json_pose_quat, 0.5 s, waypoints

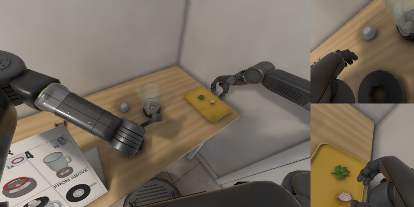R 480 -436 88, 0 0 -100, 99 17 0, 36, tips 15 21 124, 23 72 125, 6 72 125, -10 40 66, -22 39 60. L 308 58 81, 0 0 -100, -91 -42 0, 96, tips 15 28 113, 21 -122 114, 4 -122 115, -13 -122 111, -28 -117 92. Base. Head -10 49. Camera 72 -16 545, 64 -11 -76, -17 -99 0
{"right": {"position": [0.480, -0.436, 0.088], "rotation": [0.002, -0.644, -0.765, -0.002], "gripper": 0.036, "thumb": [0.015, 0.021, 0.124], "index": [0.023, 0.072, 0.125], "middle": [0.006, 0.072, 0.125], "ring": [-0.010, 0.040, 0.066], "little": [-0.022, 0.039, 0.060]}, "left": {"position": [0.308, 0.058, 0.081], "rotation": [0.001, -0.843, 0.537, -0.001], "gripper": 0.096, "thumb": [0.015, 0.028, 0.113], "index": [0.021, -0.122, 0.114], "middle": [0.004, -0.122, 0.115], "ring": [-0.013, -0.122, 0.111], "little": [-0.028, -0.117, 0.092]}, "base": [0.000, 0.000, 0.000], "head": [-0.170, 0.850]}

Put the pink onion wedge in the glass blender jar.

{"right": {"position": [0.478, -0.434, 0.057], "rotation": [0.000, -0.645, -0.764, 0.002], "gripper": 0.038, "index": [0.023, 0.074, 0.125], "middle": [0.006, 0.073, 0.125], "little": [-0.021, 0.039, 0.059]}, "left": {"gripper": 0.095, "thumb": [0.015, 0.029, 0.113], "ring": [-0.012, -0.121, 0.112], "little": [-0.028, -0.118, 0.092]}}
